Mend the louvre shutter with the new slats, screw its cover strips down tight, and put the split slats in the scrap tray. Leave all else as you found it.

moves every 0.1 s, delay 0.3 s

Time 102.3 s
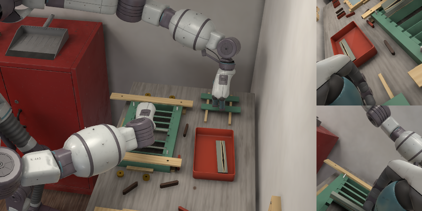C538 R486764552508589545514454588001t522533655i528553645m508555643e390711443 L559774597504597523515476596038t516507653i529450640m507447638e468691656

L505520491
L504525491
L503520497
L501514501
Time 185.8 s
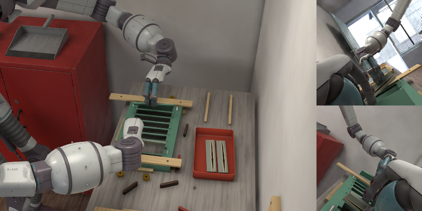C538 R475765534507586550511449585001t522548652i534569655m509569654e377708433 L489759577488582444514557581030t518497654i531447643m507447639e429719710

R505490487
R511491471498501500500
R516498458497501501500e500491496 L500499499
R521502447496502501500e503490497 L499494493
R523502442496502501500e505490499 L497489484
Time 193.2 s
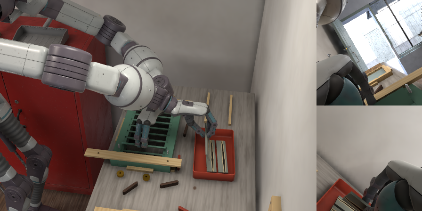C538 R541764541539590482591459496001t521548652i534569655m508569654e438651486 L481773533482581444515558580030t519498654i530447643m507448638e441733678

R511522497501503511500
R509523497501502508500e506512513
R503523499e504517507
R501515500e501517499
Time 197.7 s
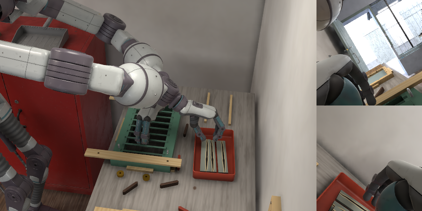C538 R543764539523596482597475494025t521535653i533581654m509581654e435657478 L481768535483581444515559580040t514507653i530446643m507447638e442730682

hold
hold
hold
hold
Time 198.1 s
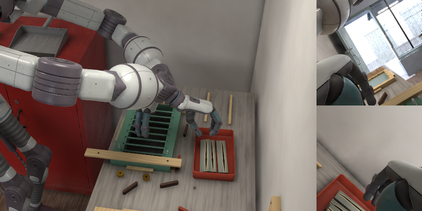C538 R540760538523596485597477500025t521535653i533581654m509581654e432658474 L481763537483581444515558580042t515509653i530446643m507447638e442728683

R499500500 L499500499
R499500500 L499500499
hold
hold
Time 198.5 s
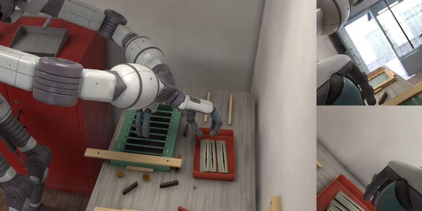C538 R540760538523596485597477500025t521535653i533581654m509581654e432657474 L481762537483581444515558580042t515509653i530446643m507447638e443728683

R485499495501490504500t500497500i500502500m500503500 L500494506502499500500t507499501i503478509m501479511
R470497491502480508500t500494500i500506500m500506500 L501488514504499499500t507495500i504461511m502460516
R460495486502474509500t500491500i500509500m500509500e471480461 L503487528507500497500t505492501
R457496488502472509500t500491500i500509500m500509500e470487462 L503494539510500497500t502490500
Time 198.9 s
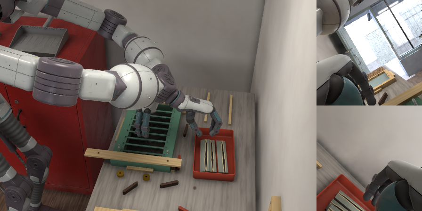C538 R538760539521597486598479504026t521535653i533581654m509581654e431657472 L481762537483581445515558580046t516509653i531442645m507444641e443728684

R456499488502471509500e470491464 L506499548512499497500t500490500
R458500490502472509500e476481475 L507503551512499497500t500490500
R465499491502477507500 L507502544511500497500t500490499m500499500
R473499493502482505500e493467500 L505501535509500498500t500490499
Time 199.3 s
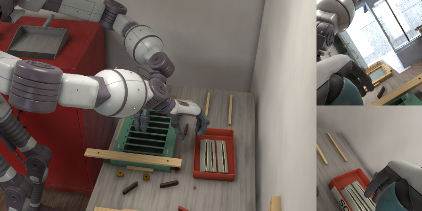C538 R521759534514599494591490540046t521525653i533591655m509592654e419651456 L483759552487588455516547587070t521498654i534408654m509408654e443717695

R476500494501485504500e494479499 L503502529508500498500t500489500
R477502493501486504500e488502487 L503502529507500498500t500493500
R474502493501484504500e477529471 L504501532508500498500t500494500
R469504493501481505500e469551462 L505502535510499498500t500495500
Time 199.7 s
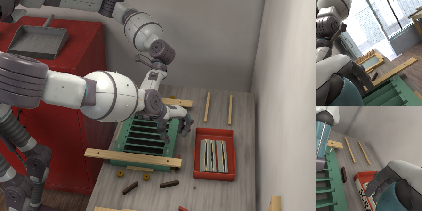C538 R509759531508600498577495564048t521524653i533592655m509592654e415641453 L485760569491594467517534592058t522486653i534407654m509407654e440709705

R465503491501479504500e465558463 L505502538511499498500t500497500i499500500m500501500
R460504489501476503500e465553469 L506503544512500497500t500499500m500500501
R454507489500473503500 L506505550513500496500t500499500m500501500
R453510489500472502500 L506509550512499496500t500494499i500502500m500503499
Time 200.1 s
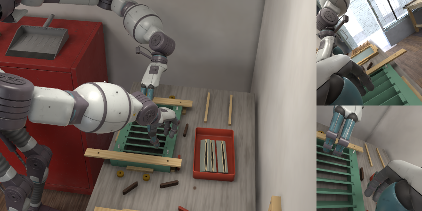C538 R497760528503600500559498581048t521524653i533592655m509592654e404656441 L487761583494598479517522596052t522479653i534407654m509407654e438702712

R457512490500475502500 L505511544511499497500t500498500i500499500m500500499
R469517493500482502500 L504515531508500499500m500499500e494492509
R482519496500489502500 L503516516505500499500
R493515498 L502513506
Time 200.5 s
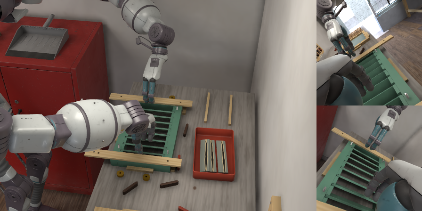C538 R479763524502600501526499597048t521524653i533592655m509592654e392670432 L489764603499600495516505599047t522476653i533408654m509409654e433696720

hold
R500500500500500500500 L500500500
hold
hold
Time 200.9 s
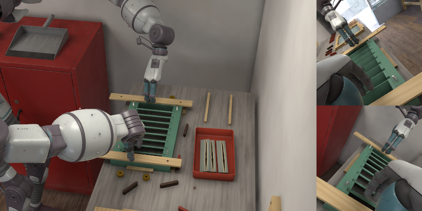C538 R474769522500600501517499599048t521524653i533592655m509592654e391674432 L490769608500600499516501599050t522477653i533407654m509407654e432695721

R500510500e504501502 L500509502501500500500
R501520500500499500500 L500517503502500500500
R501523501 L499521503
R502516500 L500515501
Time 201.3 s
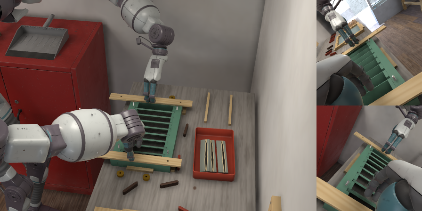C538 R474769522500600501517499599048t521524653i533592655m509592654e391674432 L490770608500600500516500599050t522477653i533407654m509407654e432695721

R500509500 L500509501
hold
Rm500501501
Ri501502500m501501501
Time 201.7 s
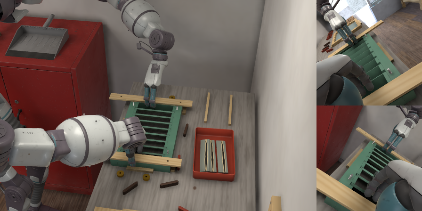C538 R475776523500600501516499599047t521524653i533591654m509591653e393677433 L490777609500600501516499599050t522477653i533407654m509407654e432698720

L500500500
Ri501503501m501502502
hold
R499502500499500501500i500504501m500503502 L501499501
Rm500503501
Rm500503501
Ri501504500
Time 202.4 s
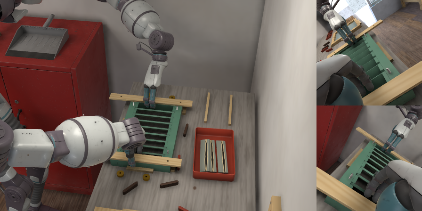C538 R475776522501600501516498599047t521524653i534591655m509591655e393677433 L490776609500600501516499599050t522477653i533407654m509407654e432698720

Rm500504500
hold
R499503501t501503500i500497500m500497500 Lt500497500i500502500m500503500
Rt501505500i500496500m500496500 Lt500496500i500504500m500505500
Ri500496500 Lt500496500
Rt500504500i500496500m500496500 Lt499496500i500503500m500505500
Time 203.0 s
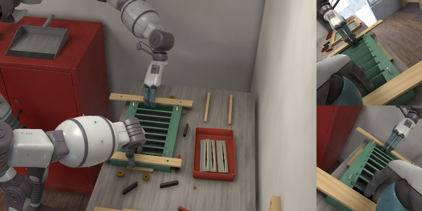C538 R475776522500600501516499599047t521524653i534591654m509591654e393677433 L490776609500600501516499599049t522476653i533407654m509407654e432698720

Rt500503500i500496500m500496500 Li500503500m500505500
Rt500503500i500499500m500501500 Lt500497500i500503500m500505500
Rt500503500i500501500m500502500 Lt500497500i500503500m500500501
Rt500503500 Lt500496500i500503501m500499500
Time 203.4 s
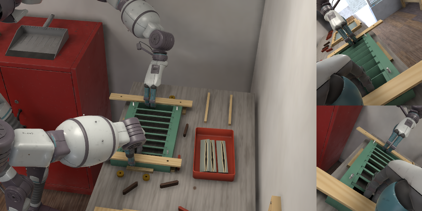C538 R474777523500600501516499599037t522529653i534586654m509586654e393678434 L490776609500600501516499599039t521472653i533411654m509414654e432698720

Rt500504500i500501500 L500501500t500496500i500503500
Lt500500501i500504500
Rt500501500i500499500m500499500 Lt500499500i500501500m500503500
Rt500505499i499496500m500497500 Lt501493499i500503500m500505499
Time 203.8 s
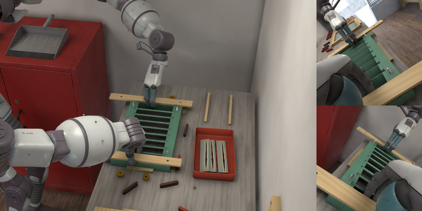C538 R474777523500600501516499599035t522532653i534588655m509587654e393677433 L490776609500600501516499599035t521469653i533414655m509413655e432698720

Rt501510498i499494499m500495499 Lt501487497i500504499m500507498
Rt501511497i499494498 Lt501487497i500505499
R500500500t501512497i500493498m500494498 L500500500t501486497i499507499m499508498
R500498500 L500498500t501487497
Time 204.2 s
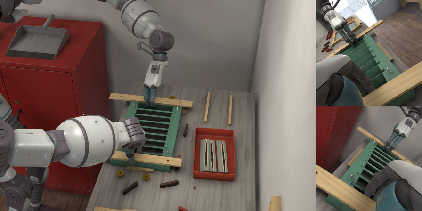C538 R474777523500600501516499599033t522533653i533586655m509586654e393677433 L490776609500600501516499599033t521468653i533415655m509415655e432698720

R500496500 L500496500i499507498
R500494500i499494499 L500494500
R500492500 L500492500
R500490500 L500490500
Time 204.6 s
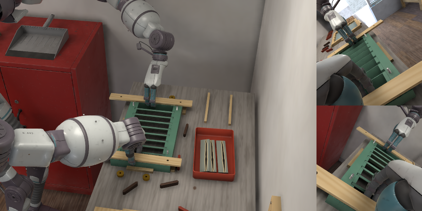C538 R474776523500600500516500599031t522534653i534586654m509586654e393677433 L490776609500600501516499599031t521467653i533416655m509416655e432698720

R500489500e499492499 L500488500
R500488500e499491499 L500488500
R503490502500503500500e501492500 L501487504
R507495507500509500500e503493501 L501488513
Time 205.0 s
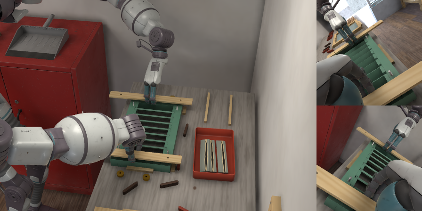C538 R474772523500600500516500599032t522534653i534586654m509586654e392675433 L490772609500600501516499599031t521468653i533416654m509416655e432696721

R513498514500516500500e508490504 L502488520
R518497520500523500500e514482508 L502489522
R520498522500526500500e521471513 L501492517500501500500
R519498520500525499500e525464517 L500495509
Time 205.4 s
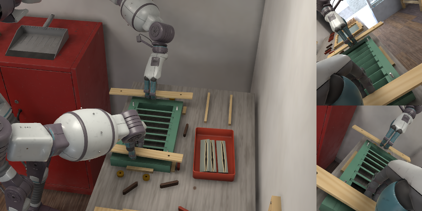C538 R477770525500600500527500596031t522534653i534586654m509586654e394672433 L490767613500600501516499599031t521468653i533416654m509416655e430693724

R517498518500522499500e522471517
R516499517500520499500e515490512
R516499518500521499500e509513507
R516500519500522500500e504533503
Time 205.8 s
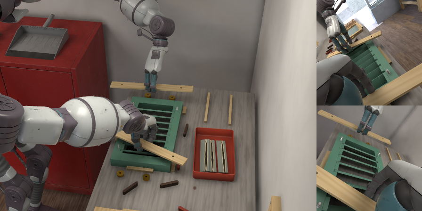C538 R485769533500600500558500581032t522534653i534586654m509586654e403660440 L490765618500600501517499599031t521468653i533416654m509416655e428692726

R519498520500524499500e502546503 L500500500
R524497522500528499500e507549510
R526499526500533499500e516543520
R529497528499535498500e525533530
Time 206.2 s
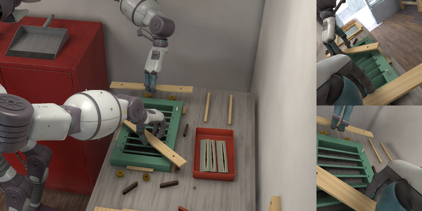C538 R492768541499600500580500560032t522534653i534586654m509586654e406670442 L490764618501600501517499599031t521468653i533416654m509416655e428692726

R528497529499535498500e530525537
R526499527499533499500e532521540
R523499524499530499500e530516540
R517502518499522499500e523513533
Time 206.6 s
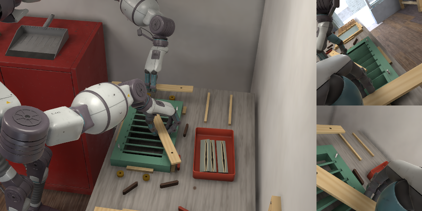C538 R502768551500600500598500518032t522534653i534586654m509586654e414684453 L490765618500600501517499599031t521468653i533416654m509416655e428691726

R511506512499514499500e515511524
R505506505499507499500e508507513
R502502501
hold
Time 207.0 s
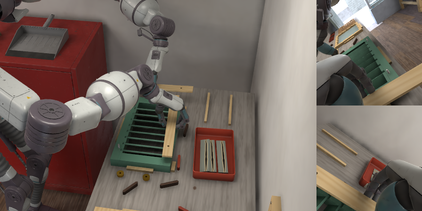C538 R510768559500600500599500486032t522534653i534586654m509586654e424689466 L491765618500600501517499599031t521468653i533416654m509416655e428691726

hold
hold
hold
hold
R501500501 L500500500
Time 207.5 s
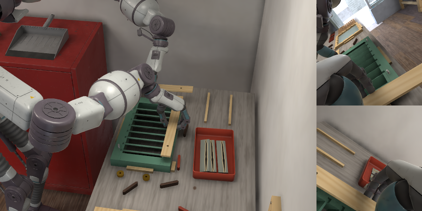C538 R510769559501600500599499484032t522534653i534586654m509586654e424690467 L490765618500600501517499599031t521468653i533416654m509416655e428692726

hold
hold
hold
R499503499 L500500500
R498506499501500500500
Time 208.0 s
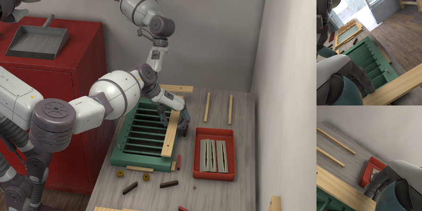C538 R510769560501600500599499484032t522534653i534586654m509586654e425690467 L490765618500600501517499599031t521468653i533416654m509416655e428692726

R498507499
R499505500 L500500500
R500504500
R500505500
R500505500
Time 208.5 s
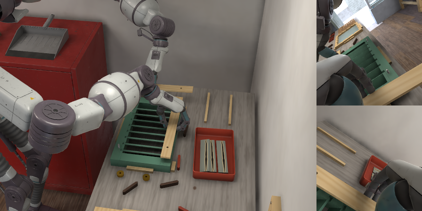C538 R510771559501600501599499484032t522534653i534586654m509586654e424691467 L490765618500600501517499599031t521468653i533416654m509416655e428692726

R500504500
R500502500
R500501500
Lt500487497m500507498
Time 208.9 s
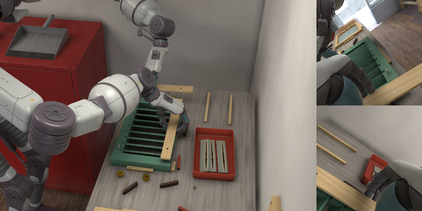C538 R510773559501600500599499484032t522534653i534586654m509586654e424693467 L490765618500600501517499599031t521468653i533416654m509416655e428692726

hold
hold
R500503500
R500507500
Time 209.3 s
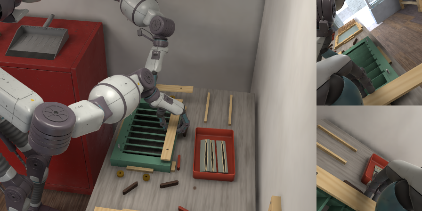C538 R510774559501600500599499484032t522534653i534586654m509586654e424693467 L490765618500600501517499599031t521468653i533416654m509416655e428692726

R500508500
R500506500
R500504500
hold
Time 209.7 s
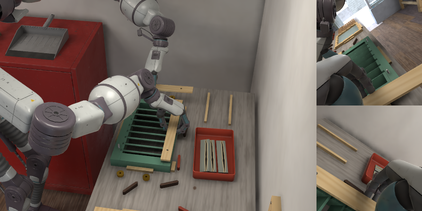C538 R510775559501600500599499484032t522534653i534586654m509586654e423694467 L490765618500600501517499599031t521468653i533416654m509416655e428692726

hold
hold
R500500500t500506499i500497500m500497499
R500499500t500499500i500499500m500499500
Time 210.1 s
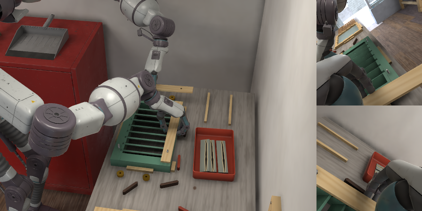C538 R510777559501600500599499484031t522534653i534586654m509586654e423695468 L490765618500600501517499599031t521468653i533416654m509416655e428692726

Ri500501500m500501500
R499499500
R499498500t500500499i500501500m500501500
R500496500t500499500i500501500m500501500e501494499 L500500499500499500500
R500489500t500496500i500504500m500504500 L497500494500494500500
R500480498 L493500488500488500500
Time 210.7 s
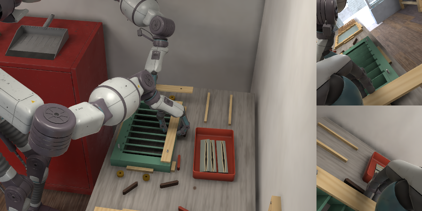C538 R510776559501600500599499484035t522532653i534588654m509587654e423695467 L490765618500600501517499599031t521468653i533416654m509416655e428692726

R496474491t500495500 L487501479499480500500
R492473481t500496500i499500500m500501500e491483481 L484501473499473500500e495496506
R486482470i500499500e483485473 L482501470499471500500
R483493461e476490468 L482500470499471500500e496509501
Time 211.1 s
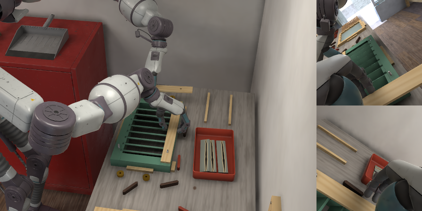C538 R510771559501600500599499484042t522529653i534591655m509591654e423690465 L489765615500600501506499600031t521468653i533416654m509416655e426692727

R481499455t500499500e471494465 L481501469498471500500e493526496
R480501453i500501500e468494465 L481502469498471500500e492541491
R479499451499500501500e465493465 L482501468499470499500e494547484
R477500448e461492465 L481501467499467499500e500548476
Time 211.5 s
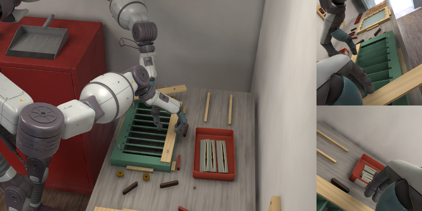C538 R504765546501600500599499484045t521526653i534591654m509591654e414686453 L482766603499600500466499594031t521467653i533416654m509416655e425695727

R476501446e458492465 L480502465499466499500
R476501445500501501500e456492467 L480502464499465499500
R479503450e459494472 L481501464499466500500
R484512460e468498481 L482501466500468500500
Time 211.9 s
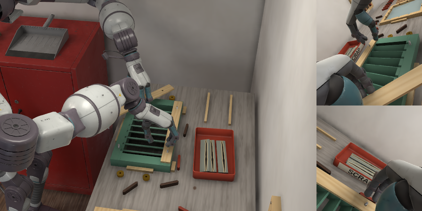C538 R495765526501600499599499484046t521526653i534591655m509591654e398683438 L475766590500600498429501571031t521467653i533416654m509416655e425714719

R488522474 L484503472500473499500
R495523487 L488506480501480499500
R498520496 L493508488501487500500
R500510500 L497506494501494500500
